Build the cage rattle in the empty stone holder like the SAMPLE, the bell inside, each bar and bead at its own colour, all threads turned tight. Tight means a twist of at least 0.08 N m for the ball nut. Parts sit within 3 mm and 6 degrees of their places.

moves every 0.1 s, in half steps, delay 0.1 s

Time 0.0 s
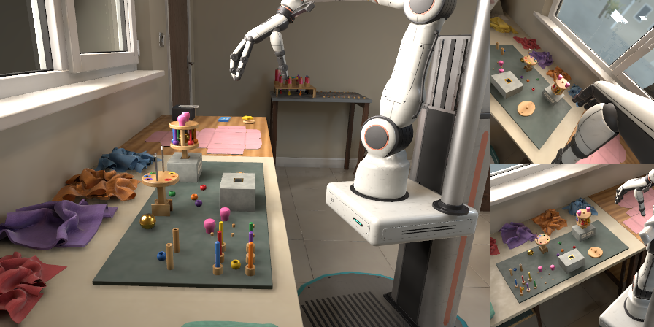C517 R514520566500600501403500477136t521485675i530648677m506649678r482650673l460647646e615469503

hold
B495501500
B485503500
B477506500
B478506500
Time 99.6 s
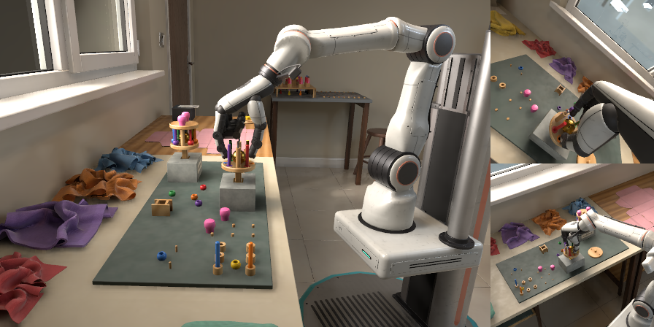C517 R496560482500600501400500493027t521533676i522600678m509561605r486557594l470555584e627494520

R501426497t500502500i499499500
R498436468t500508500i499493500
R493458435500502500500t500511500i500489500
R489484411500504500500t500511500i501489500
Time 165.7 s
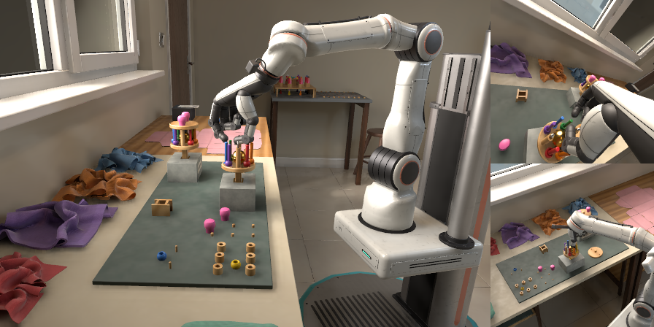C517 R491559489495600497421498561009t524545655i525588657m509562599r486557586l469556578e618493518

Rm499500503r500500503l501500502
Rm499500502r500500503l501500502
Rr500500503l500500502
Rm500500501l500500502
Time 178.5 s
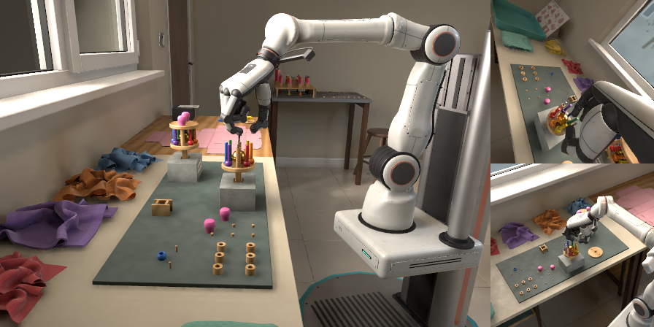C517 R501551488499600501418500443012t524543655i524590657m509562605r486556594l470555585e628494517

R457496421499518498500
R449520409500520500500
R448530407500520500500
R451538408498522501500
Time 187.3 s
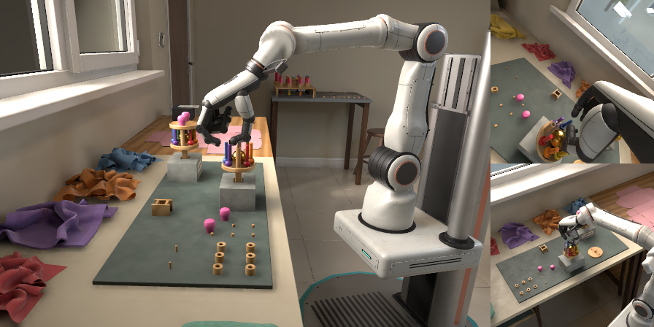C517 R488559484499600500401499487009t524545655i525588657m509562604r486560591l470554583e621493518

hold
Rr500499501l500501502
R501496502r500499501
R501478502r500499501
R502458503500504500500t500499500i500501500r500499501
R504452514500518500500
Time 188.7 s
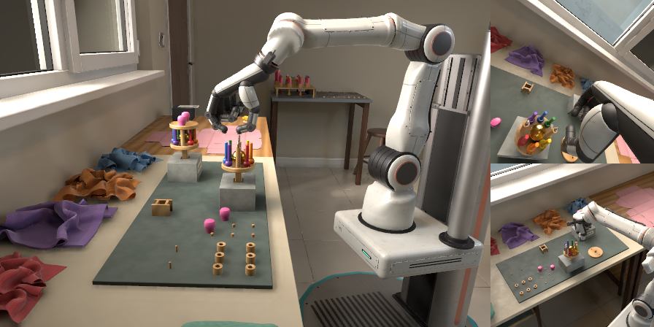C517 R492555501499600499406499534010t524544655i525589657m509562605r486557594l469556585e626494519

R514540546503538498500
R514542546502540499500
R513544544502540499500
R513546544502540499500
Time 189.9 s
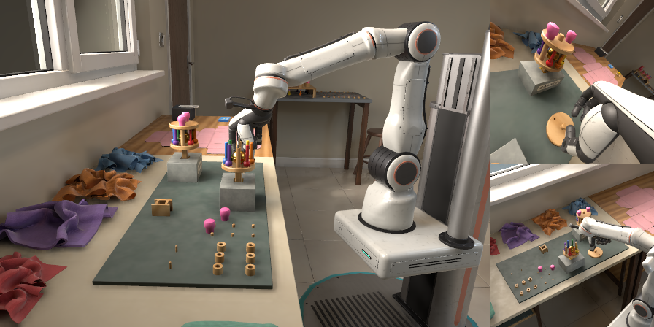C517 R499584524500600500460500592010t524544655i525589657m509562605r486557594l469556585e615493516

hold
hold
R500498500
hold
R500494500
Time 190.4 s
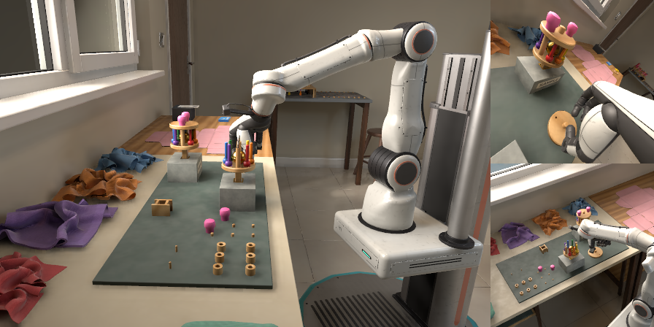C517 R499587524500600501463499593010t524544655i525589657m509562605r486557594l469556585e613493516

R500490500
hold
hold
hold
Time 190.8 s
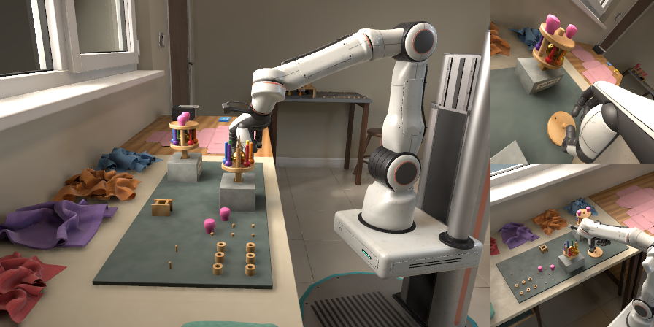C517 R499586524500600501463499593010t524544655i525589657m509562605r486557594l469556585e613493516

Rt500499501i499502502
Rt500490510i497514513
Rt500474521i496535521
Rt500457520i496548515
Rt499459509i500538503
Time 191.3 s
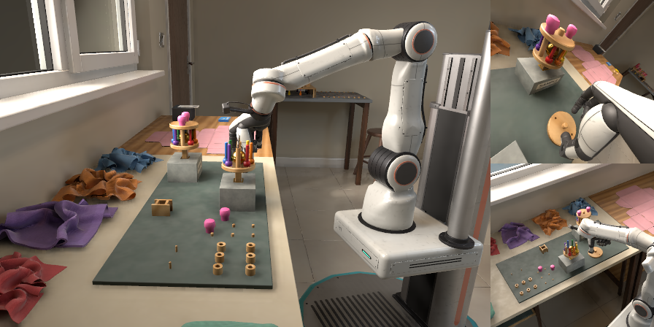C517 R499586524500600501463499593045t524524673i521619677m509562605r486557594l469556585e613493516

R501498502t497471500
Ri502507498
Rt498493498i500503499
Rt500497499
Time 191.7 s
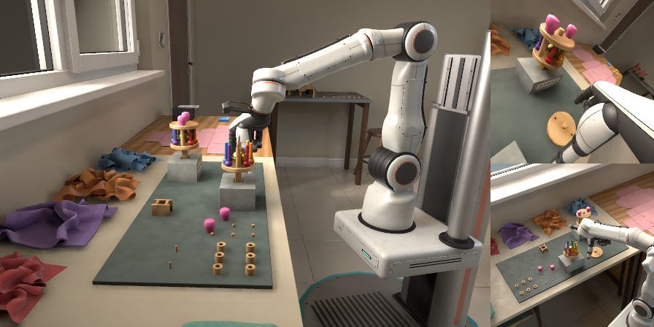C517 R499586525500600501463499593097t522487676i522648676m509562605r486557594l469556585e613493516

hold
hold
hold
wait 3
R501486497500492500500t500508501i500490502
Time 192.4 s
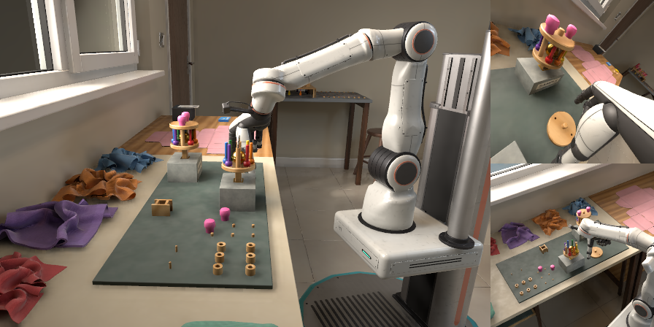C517 R499586525500600501463499593100t522484675i521648676m509562605r486557594l469556585e613493516

R500472493500484500500t500513501i500485502
R500458486498476501500t499516501i500483501
R500450478500470500500t499514500i500487500
R500444471500468500500t500513500i500487500
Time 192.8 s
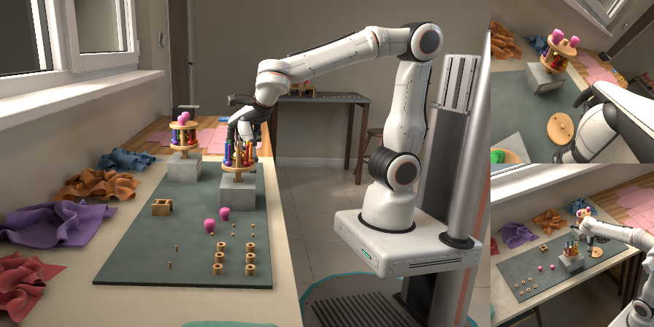C517 R498579522500600501450499587074t521500677i521630678m509562605r486557594l469556585e617493517

R499446467500466500500t500514500i500486500
R498446465498464501500t500513500i500487500
R498446461497466499500t500511500i500488500
R498446458497466499500t500510500i500488500
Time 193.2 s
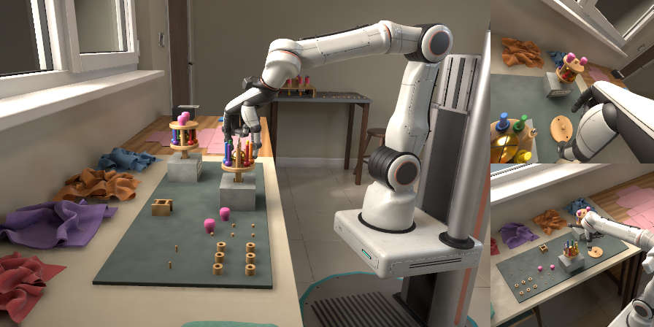C517 R498567515500600501430499571049t521517676i521613678m509562605r486557594l469556585e624494519

R498450458498464501500t500509500i500488500
R498450458498464501500t500509500i500489500
R498452458498466501500t500510500i500489500
R497452456498464501500t500510500i500489500
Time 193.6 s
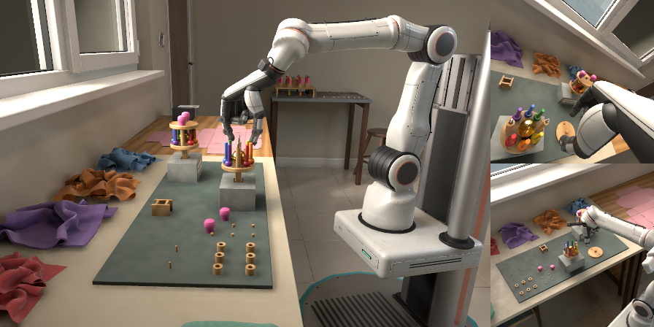C517 R498556505500600501414499550029t521529677i521598678m509562605r486557594l469556585e628494520

R496454455497464499500t500510500i501488500
R497456452497466499500t500510500i500495500
R497458449498466501500t500510500i500495500
R496462447498464501500t500500499l501500499
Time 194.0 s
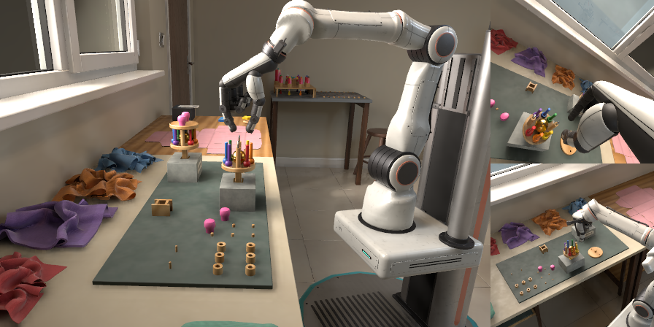C517 R497547495500600501403500526011t521542677i522587678m509562605r486557594l469556585e629494521

R496472447497464499500t500503499i501492499m500500497r500500497l501500497
R498494453497468499500t500503500i500499500m499500500r500500501l501500500
R499514462497472499500t500503501i500502500m500500501r500500501l500500501
R500530478497482499500t500503501
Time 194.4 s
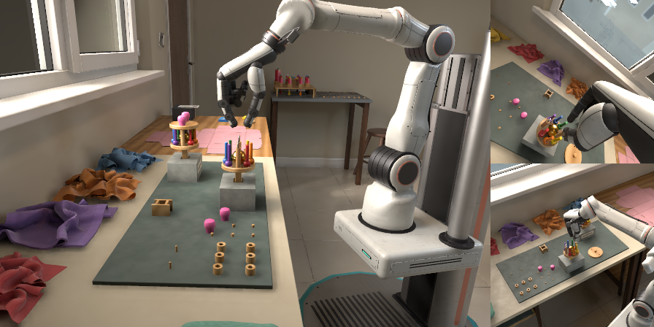C517 R497543484500600502400500501004t521546676i523582678m509562604r486557593l470555584e627494520

R498536494498492501500t500501500i500499500
R500524500t500502500i500501500
R501508502
hold
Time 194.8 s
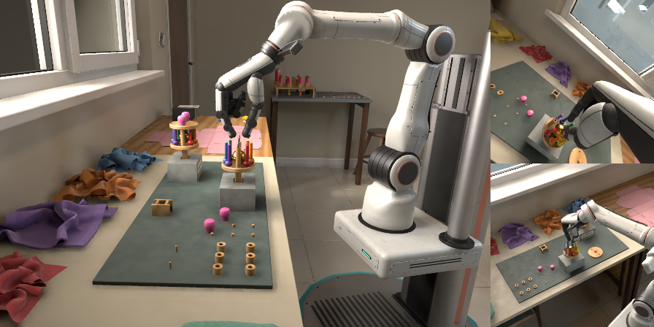C517 R496548482499600501400500494003t522548677i523583678m509562606r486557594l470555585e627494520

hold
Rt500503500i500499501
Rt500505500i500496501
Rt500505500i500495500
Rt500505500i501493500
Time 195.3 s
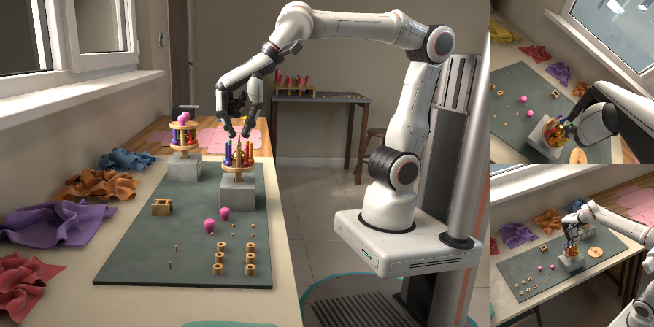C517 R496548482499600501400499495000t522552677i523583679m509562606r486557594l470555585e628494521

Rt500505500i501493500
Rt500505500
Rt500503499i501494498m500500499l500500499
Rt500506498i501493498m500500496r500500497l501501497
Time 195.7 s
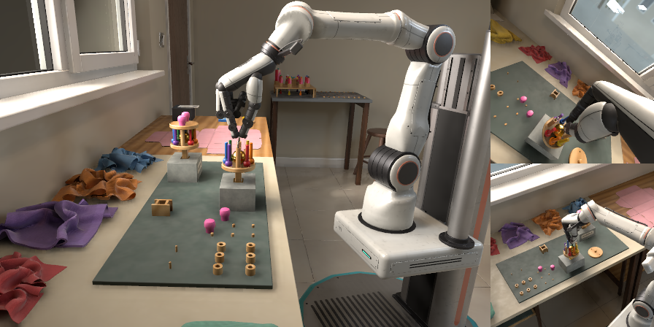C517 R496548482499600501400499495000t522557677i523576679m509562606r486557594l470555585e628494521

Rt500505498i501495498m500500496r500500496l501501497
Rm500500496r500500496l501501496
Rm500500496r500501496l500500497
hold
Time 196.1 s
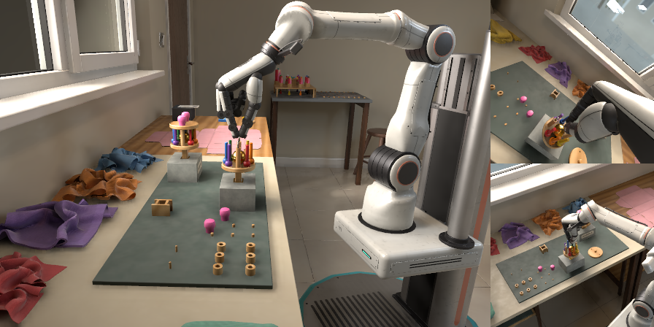C517 R496548482499600501400499495000t522558677i524575679m509562601r486557590l470557581e627494521

R501508502m500500498r500501498l500500498
R501518502t500504499
R500522500m500500499
R500520500t500503499m500500499r500500499
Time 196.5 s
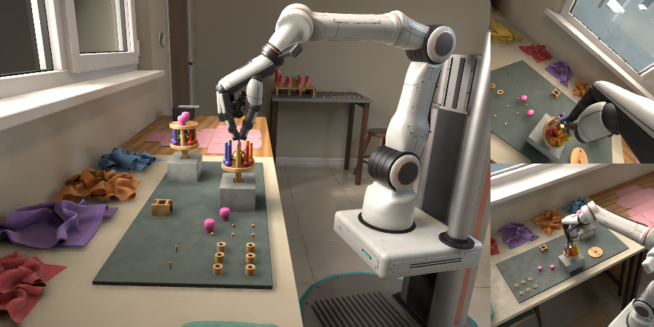C517 R496550482500600501400500495000t522558677i524575678m509562598r486558587l469557578e628494521

R501522502i501496499
R501520502
R501516502
R500510500i500496499
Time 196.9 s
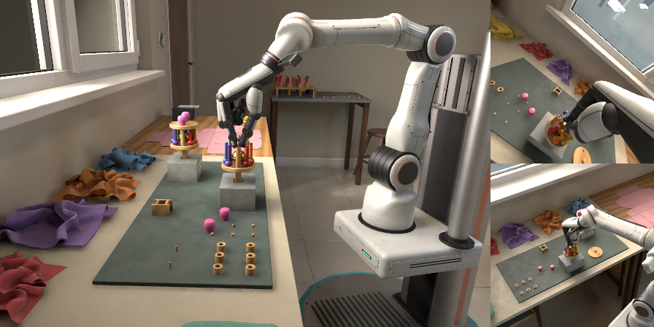C517 R496555482500600501400500495000t522558677i524575679m509562597r486558586l469557578e628494521

R500508500
R501506502
R501504502
Rt500505498i501494498
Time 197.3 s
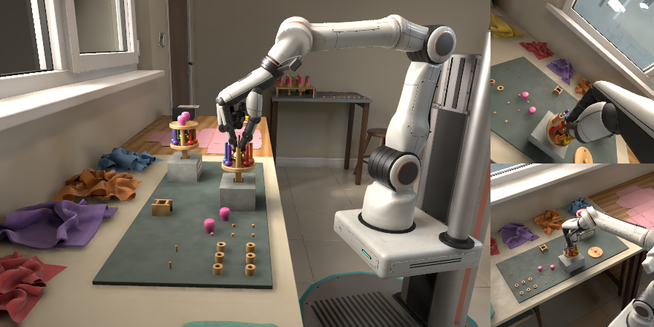C517 R496557482499600501400500495000t522557677i524575679m509562597r486558586l469557578e628494521

R498502501t500507498i501493498m500500498r499501498l500501498
R496500501m500501496r499501497
Rl501501497
R498496501m500501497r500501498l501501498
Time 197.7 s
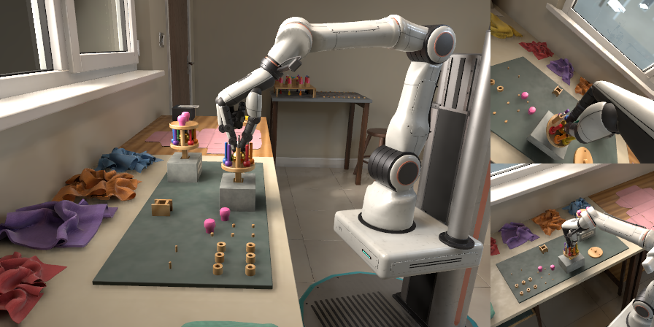C517 R496557482499600501400499495000t521557677i524574679m509563595r486559584l469558576e628494521

R500492500
R500488500
R501478502m500499501
R501468502
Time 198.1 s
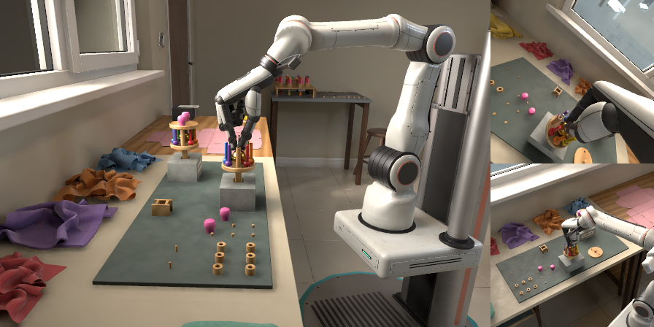C517 R496556482499600501400500495000t521558677i524574679m509564592r486559582l469559575e627494521

R501464502l500500501
R501466502
R500480500
hold
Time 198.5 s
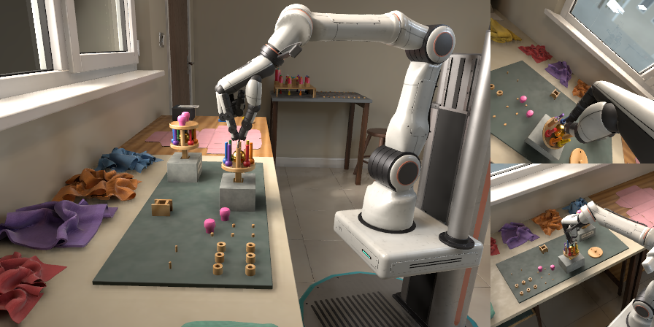C517 R496549482499600501400499495000t521558677i524574679m509563593r486559582l469559575e627494520

R500500500t500505499i500495498m500500502r500500501l501499501
Rt500504499i500496499m500500503r500499503l501499502
Ri501496499m500500503l501499502
R501498502499498498500
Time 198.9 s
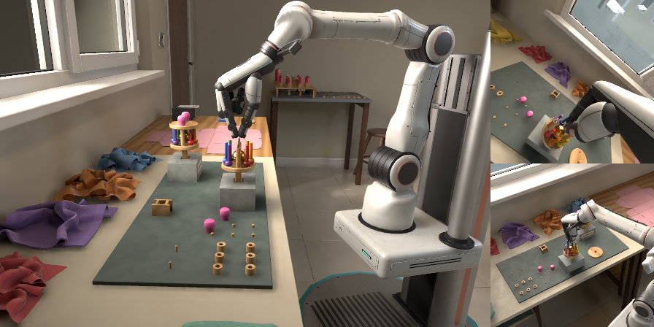C517 R496548482499600501400499495000t521558677i523575679m509562595r486559584l469558576e627494520

R501498502499492498500t500501499i500499499m500500503r500500503l501499502
R501496502500484500500t500495499i499509501m500499506r500499506l501498504
R501492502500476500500t500491499i499507499m500500508r500499507l501498504
R501490502500470500500t500493500i499507499r500498504l500499504
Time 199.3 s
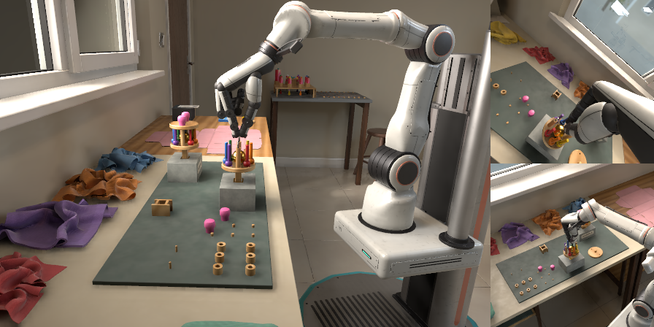C517 R496548482500600501401500488000t521555677i524573678m509562599r486558588l470556580e627494520

R501490502500468500500i499508499r500500503
R503494501498470501500l500500502
R501504502498480501500
R502514503499488498500t500501500i500501500
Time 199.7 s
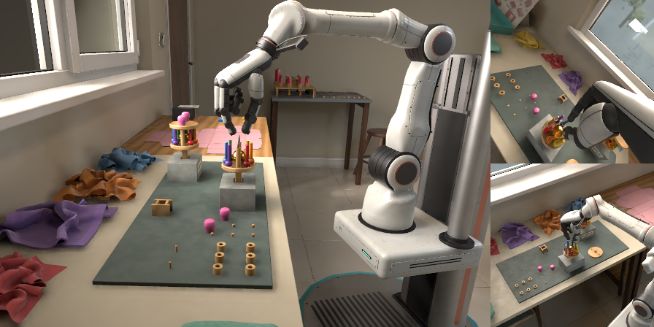C517 R496546482500600501406500466004t521548677i522584678m509563605r486557594l470555584e626494519

R501512502
hold
hold
R501500502t500503500i500498500
Rt500505500i500496500
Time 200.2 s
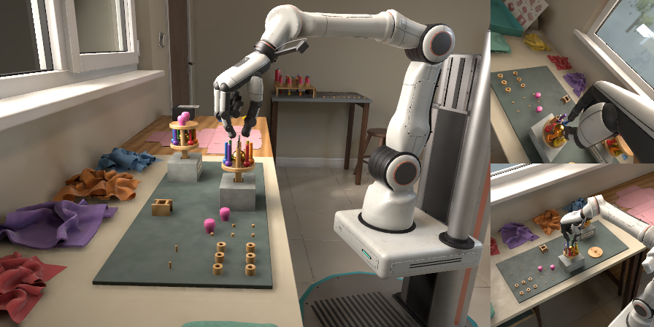C517 R496548482500600501408501461004t521549677i522585678m509563605r486557594l470555584e626494518

Rt500505500i500496500
Rt500505500i500495500
Rt500504500i500495500
Rt500504500i501495500
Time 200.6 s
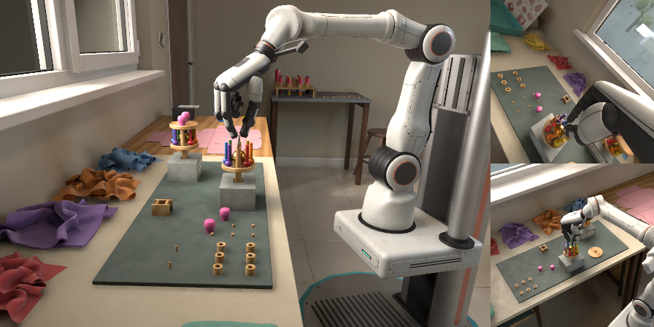C517 R496548482500600501408501461000t521554677i523580679m509562605r486557594l470555584e626494518

Rt500501500i500499500
Rt501505498i501495498m500499498r500500498l501501499
Rt501507498i501493498m500499495r500500496l501501496
Ri501493498r500500496
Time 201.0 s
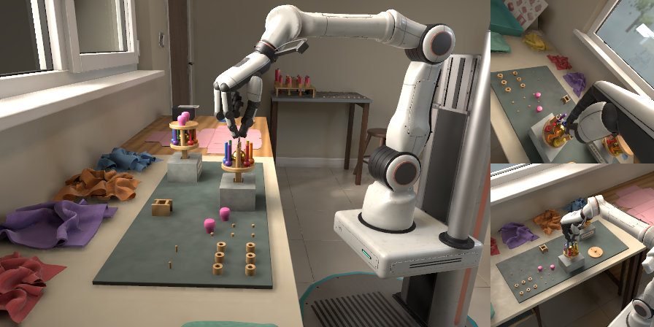C517 R496548483500600501408501461000t521558676i523576678m509562605r486557594l470555584e626494518

Rt500503499i500497499m500500495r500500496l501501496
Rm500500496r500500496l500501497
R501508502m500501497r500501497
R501518502t500503499r499501498
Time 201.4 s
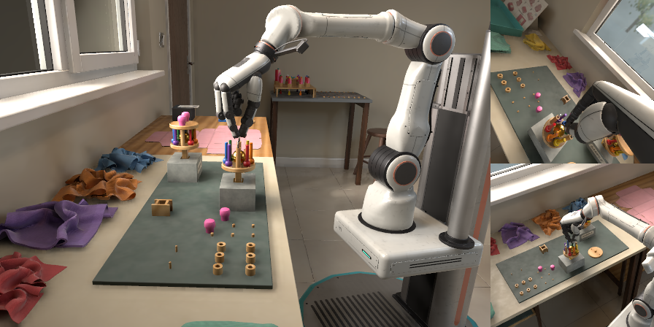C517 R496548483500600501408501461000t521558676i523576678m509562598r486557588l470557579e626494518

R501522502
R501522502499500503500
R503522501
R503520501
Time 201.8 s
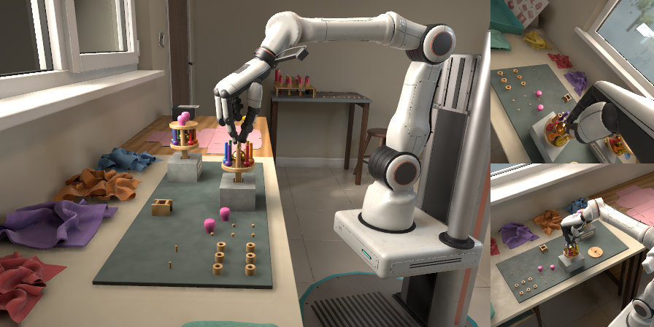C517 R496553483500600501408500461000t521558676i523576678m509563596r486558586l469557578e627494518

R501516502t500502499
R501512502
R500508500
R500506500
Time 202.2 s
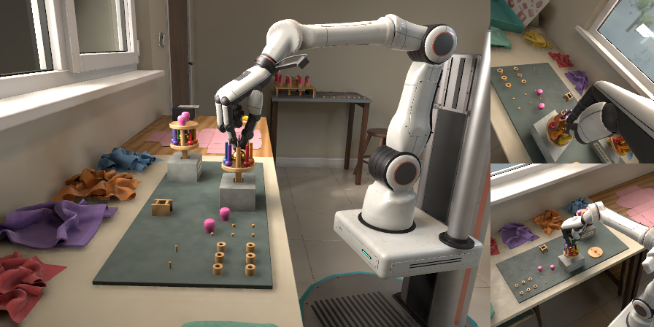C517 R497557483499600501408500461000t521557676i523575678m509563596r486558586l469557578e627494518

hold
Rt501505499i501496499
R498502501t501506498i501495498m500500498r500501498l500501498
R497502499m500500497r500501497
R497500499m500500497r500501497l501501497
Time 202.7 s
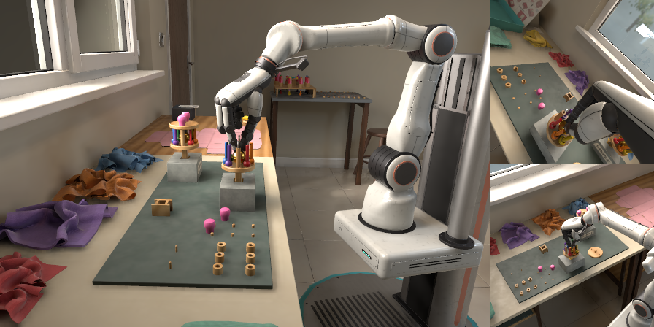C517 R496557483499600501408500461000t522558676i524575678m509563596r486558586l469557577e627494518

R499498498i501494499m500500497r500501497
R500494500r500501498
R500490500i501494498
R501478502t500506499
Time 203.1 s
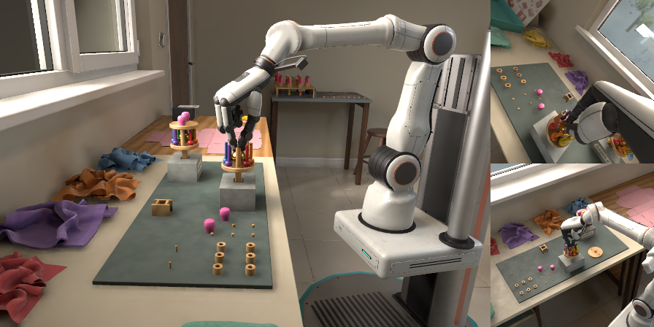C517 R496557482499600501408500461000t522558676i524575678m509563592r486559582l470558574e627494518

R501468502m500501500
R501462502
R500466500
R500480500
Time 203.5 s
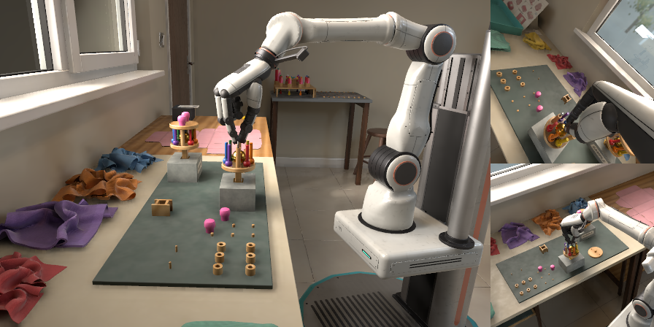C517 R496551482499600501408499461000t521558676i524575678m509563592r486560582l470558574e627494518

hold
Rt500503499i500496499
Rt500502499i500497499m500499502r500500501l500499501
Ri500497499r500500502l500499502
Rt500494501i499508502m500499502
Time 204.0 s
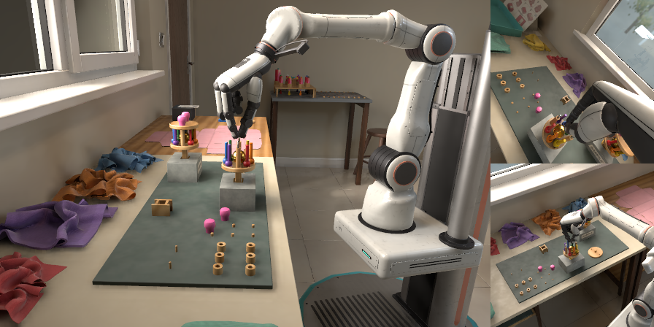C517 R496549482499600501408500461000t521558676i523575678m509563593r486559583l469558575e626494518

Rt500475504i498531505m500500503r500499502
Rt499447503i496552502m500499507r500499503l500500502
R501498502t501443499i498551497m499500506r500501505l501498504
Rt501460496i501533495m499502505r500500506l501497505
